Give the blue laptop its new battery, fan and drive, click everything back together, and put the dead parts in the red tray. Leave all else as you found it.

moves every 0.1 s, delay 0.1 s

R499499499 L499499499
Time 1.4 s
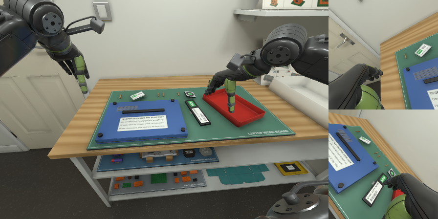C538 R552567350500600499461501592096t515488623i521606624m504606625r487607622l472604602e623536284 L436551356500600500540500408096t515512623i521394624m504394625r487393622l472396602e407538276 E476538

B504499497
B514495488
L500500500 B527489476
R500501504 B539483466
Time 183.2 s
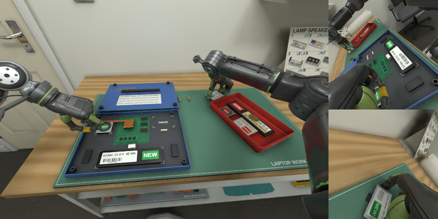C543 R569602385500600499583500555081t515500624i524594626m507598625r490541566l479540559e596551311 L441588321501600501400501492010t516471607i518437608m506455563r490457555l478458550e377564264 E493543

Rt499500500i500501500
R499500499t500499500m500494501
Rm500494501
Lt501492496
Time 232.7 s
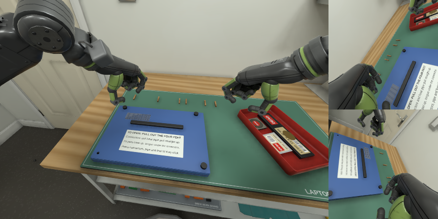C543 R559560313500600501434500575018t517524606i517570608m507544574r490540566l479539559e631535249 L486560330500600500431500428025t516481606i516425608m506456575r490460566l479461560e399542304 E508543

E652498
E648498
E634498
E610499
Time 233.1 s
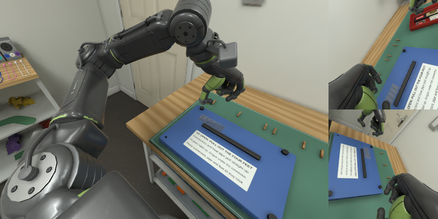C542 R597560263500600500493500600018t517524606i517570608m507544574r490540566l479539559e617535168 L549560320500600500401500484025t516481606i516425608m506456575r490460566l479461560e464542352 E545542

E580499
hold
hold
hold
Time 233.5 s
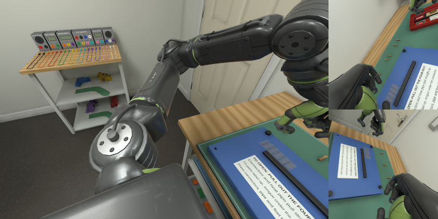C542 R602560223500600500532500595018t517524606i517570608m507544574r490540566l479539559e583535129 L580560295500600500403500524025t516481606i516425608m506456575r490460566l479461560e515542357 E568542

hold
hold
hold
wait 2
B500503500
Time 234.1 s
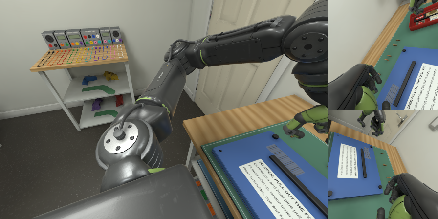C542 R602560221500600500535500594018t517524606i517570608m507544574r490540566l479539559e581535127 L582560293500600500404500526025t516481606i516425608m506456575r490460566l479461560e518542357 E570542

B499508500
B498514500
B497520499
L498499502500500500500 B497525499
